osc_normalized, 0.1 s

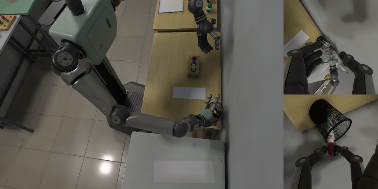R 773 -86 123, 45 63 -63, -35 77 53, 12, tips 0 -16 145, 23 102 129, 0 14 147, -23 102 129. L 649 195 306, 57 -46 -69, 70 -17 69, 40, tips 0 30 145, 23 -28 147, 0 -28 147, -23 -28 146. Base. Camera 735 -518 1180, -34 34 -88, 90 40 -19

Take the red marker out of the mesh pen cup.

[-0.001, -0.002, 0.013, 0.000, 0.000, 0.000, 1.00, 0.000, 0.006, -0.011, 0.000, 0.000, 0.000, 0.000, -0.039, -0.016, 0.000, -0.010, 0.007, 0.000, 0.000, 0.000, 0.000, 0.000, 0.000, 0.36, 0.000, 0.000, 0.000, 0.000, 0.000, 0.000, 0.000, 0.000, 0.000, 0.000, 0.000, 0.000, 0.000, 0.000, 0.000]
